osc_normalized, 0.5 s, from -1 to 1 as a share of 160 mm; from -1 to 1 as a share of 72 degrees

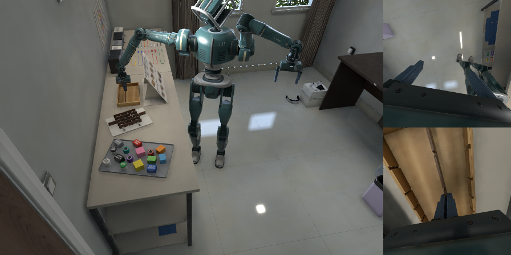R 122 -706 861, -4 -2 -100, 38 -92 0, 3. L 313 475 1216, 0 0 -100, 0 -100 0, 110. Base. Camera 1645 190 1984, -72 -16 -68, -21 98 0

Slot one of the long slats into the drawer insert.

[0.000, -0.002, -0.026, 0.009, -0.011, 0.000, 1.00, 0.000, 0.000, 0.000, 0.000, 0.000, 0.000, -1.00, 0.000, 0.000, 0.000]
